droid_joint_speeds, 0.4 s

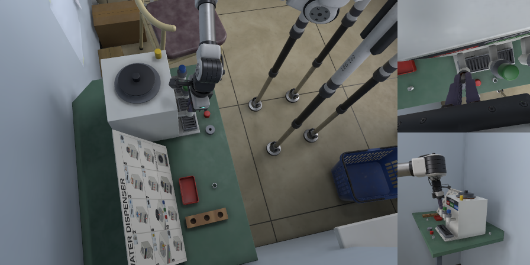R joints 38 100 -96 114 -96 79 -97, 716 136 182, 20 -3 -98, -10 -99 1, 9. Torso joints 680. Base. Camera 868 558 1121, -15 -32 -94, -95 30 5

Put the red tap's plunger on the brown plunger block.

[0.01, 0.02, 0.02, 0.00, 0.03, 0.01, -0.01, 0.95, 0.000, 0.000, 0.000, 0.000]
